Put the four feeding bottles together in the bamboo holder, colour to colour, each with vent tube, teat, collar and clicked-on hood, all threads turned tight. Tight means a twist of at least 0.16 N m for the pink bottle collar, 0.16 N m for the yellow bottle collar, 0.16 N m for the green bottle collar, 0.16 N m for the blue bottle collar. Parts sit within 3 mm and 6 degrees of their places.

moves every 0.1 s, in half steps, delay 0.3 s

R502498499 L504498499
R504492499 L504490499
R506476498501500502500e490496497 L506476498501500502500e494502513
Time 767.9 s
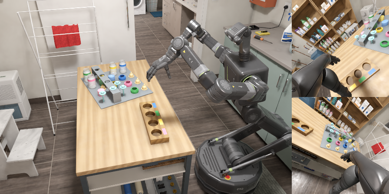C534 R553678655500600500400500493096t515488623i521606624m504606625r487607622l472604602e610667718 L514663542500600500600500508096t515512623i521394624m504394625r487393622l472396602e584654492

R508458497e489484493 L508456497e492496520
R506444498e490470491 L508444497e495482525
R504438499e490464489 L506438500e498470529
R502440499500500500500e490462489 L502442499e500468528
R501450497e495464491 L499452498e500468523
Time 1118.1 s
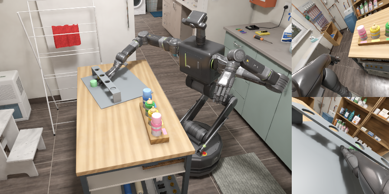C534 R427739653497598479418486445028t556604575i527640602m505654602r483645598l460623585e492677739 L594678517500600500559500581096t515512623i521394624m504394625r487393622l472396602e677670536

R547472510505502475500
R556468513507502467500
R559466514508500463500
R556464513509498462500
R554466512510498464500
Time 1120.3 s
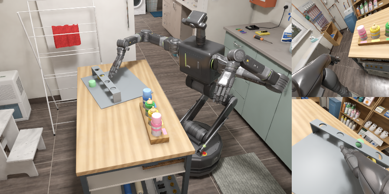C534 R450717658535593488419523446029t559602576i526639603m505653602r483645598l460623585e495674743 L594678517500600500559500581096t515512623i521394624m504394625r487393622l472396602e677670536

Rt448451510l518467461
Rt471474498l507495475
Rt489491497l500500493
R497498503504502500500t496497499i500499500m500497500r500500498l500501497
R494496517513508506500l501500498
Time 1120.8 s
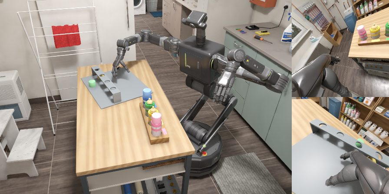C534 R450717658535593488419523446095t526497626i524605624m506609625r490540571l478539569e495674743 L594678517500600500559500581096t515512623i521394624m504394625r487393622l472396602e677670536

R488496536524516512500l501500498
R481498558537526520500
R473500572547534523500
R471502577553536521500
R473506570551534517500
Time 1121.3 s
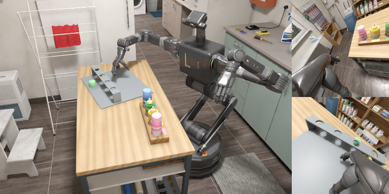C534 R448717662531595494416524452096t515489624i523604624m506604625r490540566l479539560e496674743 L594678517500600500559500581096t515512623i521394624m504394625r487393622l472396602e677670536

R482510549541526513500
R490512529531518508500
R497508514518510504500
R498504507
hold
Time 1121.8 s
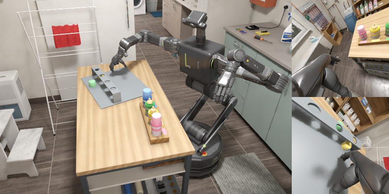C534 R442718680518595525403521487096t515490624i523604624m506604625r490540566l479539560e493674741 L594678517500600500559500581096t515512623i521394624m504394625r487393622l472396602e677670536

R501500502502500499500
hold
hold
hold
Rt501501500i500498501
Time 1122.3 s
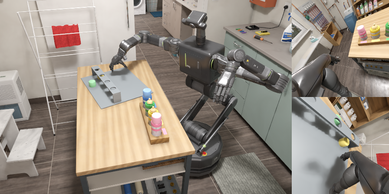C534 R441719682517593532402521493096t515490624i523604624m506604625r490540566l479539560e492675739 L594678517500600500559500581096t515512623i521394624m504394625r487393622l472396602e677670536

Rt523515502i501508497m500505500r500500502
Rt551544493i502520490m499520497r499503524l501498507
Rt558572475i503533478m499534489r496536552l495512534
Rt531587456i502530477m498536484r491589539l485548543
Rt492576455m499528481r494596510l478577521
Rt477546472i500508491l485571492
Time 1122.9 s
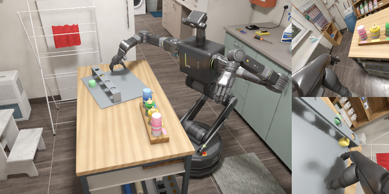C534 R441719682518593532402521493095t528497625i524608623m506607625r490540567l479539560e492675739 L594678517500600500559500581096t515512623i521394624m504394625r487393622l472396602e677670536

Rt483518490i500503496
Rt491505498m500503497r500509491l501514489
R500506500t496502500r499507493l501504496
R498528501
R494550500498500501500r500502498
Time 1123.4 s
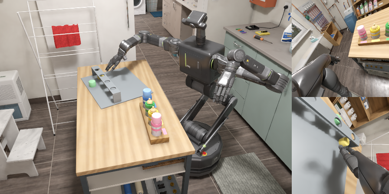C534 R441719682518593532402521493030t559602575i526642598m505652604r483638604l460618589e492675739 L594678517500600500559500581096t515512623i521394624m504394625r487393622l472396602e677670536

R486554497
R479546491499502503500t501500500
R475532486496500508500
R473522484494500513500
R473514484490500514500
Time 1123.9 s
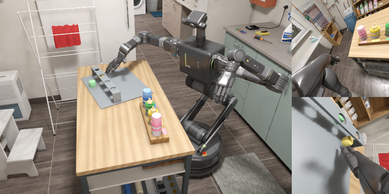C534 R440727682517593532402521493029t556604575i526643597m505653602r482645597l461622585e492676739 L594678517500600500559500581096t515512623i521394624m504394625r487393622l472396602e677670536

R473514484491500516500t498501500
R473512484491500516500
R474514486491500516500
R474512486491500516500t501500500
R473512484491500516500
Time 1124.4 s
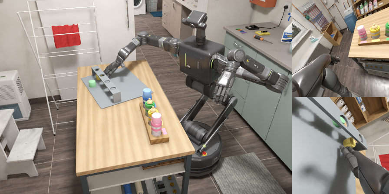C534 R433733678509596527401511493030t557603575i526643597m505653602r482645597l461622585e490677737 L594678517500600500559500581096t515512623i521394624m504394625r487393622l472396602e677670536

R473512484491500516500
R473512484491500516500t499500500
R473512484493500515500t498501500
R473512484492500514500
R473512484492500514500t500501500
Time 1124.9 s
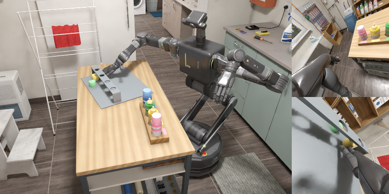C534 R425737674496598520400497492030t557603574i526643597m505653602r482645597l461622585e489678736 L594678517500600500559500581096t515512623i521394624m504394625r487393622l472396602e677670536

R473512484491500516500t500500499
R471512485491500516500t501500500
R471512485493500515500t499500500
R471510485492500514500
R473512484492500514500e491502488
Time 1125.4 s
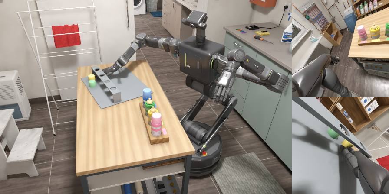C534 R418740670483598513402484493030t557604574i526643597m505653602r482645597l461622585e488680734 L594678517500600500559500581096t515512623i521394624m504394625r487393622l472396602e677670536

R473510484492500514500t498501500
R481504490495500510500t498501500
R508496504502500499500
R532486516508500486500t501500500
R548476527512500476500t501500500
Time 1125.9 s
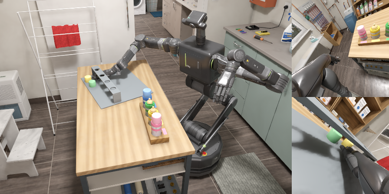C534 R410743666472596507404472494029t556604574i526643597m505653602r482645597l461622585e485682731 L594678517500600500559500581096t515512623i521394624m504394625r487393622l472396602e677670536

R556472530515500471500
R558472530515500471500t501500500
R559472532517500470500t499500500
R557470532518500468500
R556468530518500468500t497501500
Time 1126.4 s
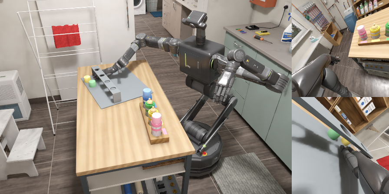C534 R416741669481597512402481493029t556604574i526643597m505653602r482645597l461622585e488679734 L594678517500600500559500581096t515512623i521394624m504394625r487393622l472396602e677670536

R555470529518500468500t498501500
R553466527517500470500t498501500
R545454524509500479500t501499500
R537444518505500490500
R522440513
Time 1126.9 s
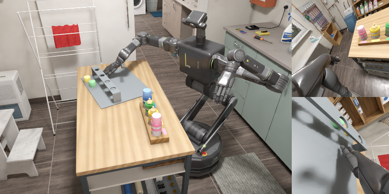C534 R433733679508596527401511493029t554605574i526643597m505653602r482645597l461622585e490677738 L594678517500600500559500581096t515512623i521394624m504394625r487393622l472396602e677670536

R510448505501500497500t501500500
R502468499
R499488498
hold
hold
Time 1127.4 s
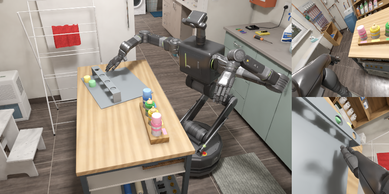C534 R441721683517593531402520493029t555604574i526643597m505653602r482645597l461622585e493675740 L594678517500600500559500581096t515512623i521394624m504394625r487393622l472396602e677670536

hold
Rt506496502i500498503m500499500
Rt521476515i499488513m500491508r500487511l500497504
Rt519446534i498475522m501480516r503442523l503471518
Rt492420546i498467523m502466520r506405498l513431510
Rt447409536i498476514m502466515r507414458l517423478
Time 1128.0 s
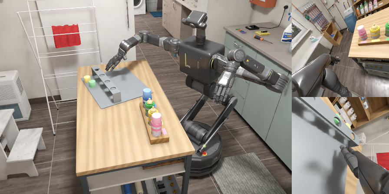C534 R441719683518593532402521493030t559602575i526642598m505652603r482644598l461622585e492675740 L594678517500600500559500581096t515512623i521394624m504394625r487393622l472396602e677670536

Rt442433518i499485507m501476508l511448459
Rt463461501m500487502r502489470l507483466
Rl504499488
Rt493495498r500500495l502500495
hold
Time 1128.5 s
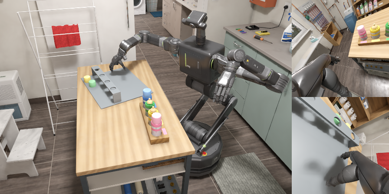C534 R441719683518593532402521493096t525497626i524607623m507611626r490540573l477539569e492675740 L594678517500600500559500581096t515512623i521394624m504394625r487393622l472396602e677670536

hold
Rt499500500
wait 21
R500468500498502501500t500510501i500491501m500494500
R495438498495506504500t500516501i500485501m500488500
R468416488488512509500t500515501i500486501m500488500
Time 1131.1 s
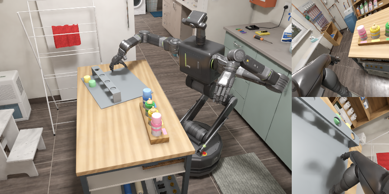C534 R441719683518593532402521493096t515488623i524606624m506607625r490540566l479539560e492675740 L594678517500600500559500581096t515512623i521394624m504394625r487393622l472396602e677670536

R436418477485516510500t500506500i500495500m500488500
R404446465485518510500t500503500i500497500m500495500
R381478457486516509500i500498500m500495500e448494430
R369500451487516511500t500507500m500499500r500500499l500501499
R364504450488514513500t500501500m500498500r500500499
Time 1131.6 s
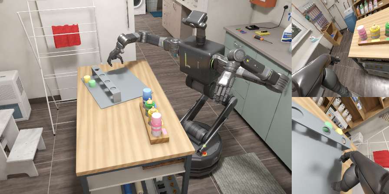C534 R435706681515596524401516499073t515503624i524591626m506593625r490540566l479539560e489674736 L594678518500600500559500581096t515512623i521394624m504394625r487393622l472396602e677670536

R367508451488514513500r500501500
R369512452488516513500r500500501
R376526454488516515500
R389544460489516517500
R426552474490514514500
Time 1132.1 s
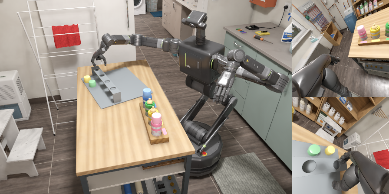C534 R404704668510599511401509511067t515507624i523589626m506589625r490540566l479539559e477673716 L594678517500600500559500581096t515512623i521394624m504394625r487393622l472396602e677670536

R464550490493510511500
R489536500
R497520503498502505500
R500506500
hold
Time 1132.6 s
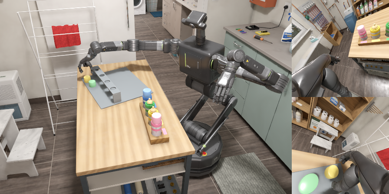C534 R381714659502600501403502522068t515506624i524589626m506589625r490540566l479539559e471676695 L594678517500600500559500581096t515512623i521394624m504394625r487393622l472396602e677670536

hold
R501498502
hold
hold
hold
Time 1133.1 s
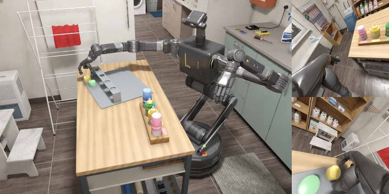C534 R380717659500600500403500523068t515506624i524589626m506589625r490540566l479539559e471677696 L594678517500600500558500581096t515512623i521394624m504394625r487393622l472396602e677670536

hold
hold
R503496503
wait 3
R501512502
R499526503
R497534503
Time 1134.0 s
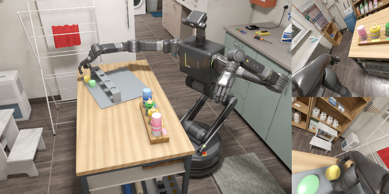C534 R380717660500600500403500523068t515506624i524589626m506589625r490540566l479539559e471677696 L594678517500600500559500581096t515512623i521394624m504394625r487393622l472396602e677670536

R499530503
R501528502
R501522502
R501512502
R503504501
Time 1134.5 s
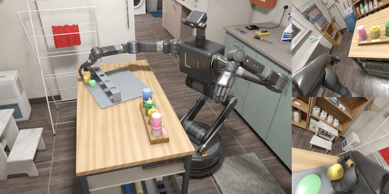C534 R380723660500600500403500523068t515506624i524589626m506589625r490540566l479539559e471679696 L594678517500600500559500581096t515512623i521394624m504394625r487393622l472396602e677670536

hold
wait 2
Rt500506500i500496500m500495500
hold
Ri500496500m500495500
Rt500505500i500496500m500495500
